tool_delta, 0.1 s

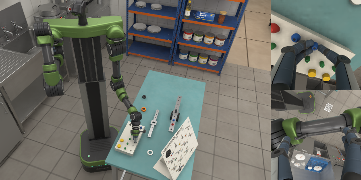R -505 792 1165, 0 100 0, 17 0 -98, 126, tips 0 -75 146, 12 74 147, -12 74 147. L 44 1546 1055, 0 100 0, 1 0 -100, 9, tips 0 13 144, 12 -13 146, -12 -14 146. Base. Camera 2451, 2 68 74, 100 -3 0

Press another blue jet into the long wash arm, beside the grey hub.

R500500500 L500500493500500500491t500484492i500513495m500514495 B500500500
